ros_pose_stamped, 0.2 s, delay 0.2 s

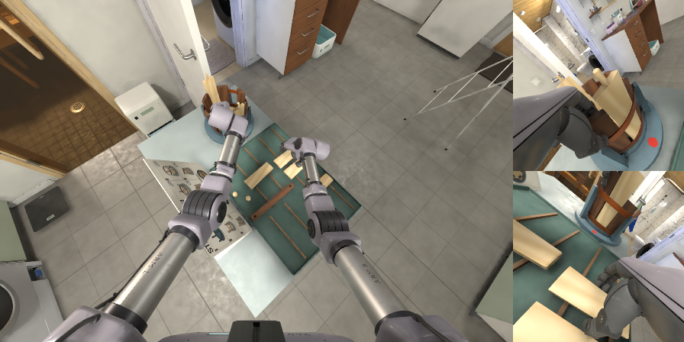R 624 -159 24, 0 0 -100, 77 64 0, 58, tips 15 10 124, 24 83 125, 5 84 125, -11 40 66, -27 38 59. L 733 131 164, 11 2 -99, -97 -20 -11, 13, tips 14 -31 124, 22 -60 126, 5 -59 126, -12 -43 55, -28 -40 50. Base. Head 0 69. Camera 216 0 856, 36 0 -93, 0 -100 0
right_pose: {position: {x: 0.6240, y: -0.1591, z: 0.0244}, orientation: {x: 0.422, y: 0.906, z: 0.000, w: 0.001}}
right_gripper: {position: 0.0577}
right_thumb: {thumb_x: 0.0151, thumb_y: 0.0104, thumb_z: 0.1245}
right_index: {index_x: 0.0237, index_y: 0.0828, index_z: 0.1252}
right_middle: {middle_x: 0.0050, middle_y: 0.0835, middle_z: 0.1254}
right_ring: {ring_x: -0.0113, ring_y: 0.0399, ring_z: 0.0656}
right_little: {little_x: -0.0271, little_y: 0.0379, little_z: 0.0591}
left_pose: {position: {x: 0.7329, y: 0.1314, z: 0.1642}, orientation: {x: -0.774, y: 0.631, z: -0.036, w: 0.041}}
left_gripper: {position: 0.0134}
left_thumb: {thumb_x: 0.0140, thumb_y: -0.0311, thumb_z: 0.1240}
left_index: {index_x: 0.0216, index_y: -0.0597, index_z: 0.1256}
left_middle: {middle_x: 0.0050, middle_y: -0.0594, middle_z: 0.1257}
left_ring: {ring_x: -0.0118, ring_y: -0.0430, ring_z: 0.0553}
left_little: {little_x: -0.0278, little_y: -0.0403, little_z: 0.0504}
base: {forward: 0.0000, left: 0.0000, turn_left: 0.000}
head: {pan: 0.001, tilt: 1.200}

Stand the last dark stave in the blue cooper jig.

right_gripper: {position: 0.0576}
right_thumb: {thumb_x: 0.0149, thumb_y: 0.0100, thumb_z: 0.1245}
right_index: {index_x: 0.0238, index_y: 0.0825, index_z: 0.1252}
right_middle: {middle_x: 0.0050, middle_y: 0.0840, middle_z: 0.1256}
right_ring: {ring_x: -0.0115, ring_y: 0.0397, ring_z: 0.0658}
right_little: {little_x: -0.0272, little_y: 0.0379, little_z: 0.0591}
left_pose: {position: {x: 0.7319, y: 0.1273, z: 0.1755}, orientation: {x: -0.777, y: 0.628, z: -0.024, w: 0.031}}
left_gripper: {position: 0.0201}
left_thumb: {thumb_x: 0.0140, thumb_y: -0.0283, thumb_z: 0.1240}
left_index: {index_x: 0.0216, index_y: -0.0637, index_z: 0.1256}
left_middle: {middle_x: 0.0050, middle_y: -0.0627, middle_z: 0.1257}
left_ring: {ring_x: -0.0118, ring_y: -0.0420, ring_z: 0.0563}
left_little: {little_x: -0.0278, little_y: -0.0403, little_z: 0.0514}
base: {forward: 0.0001, left: 0.0000, turn_left: 0.000}
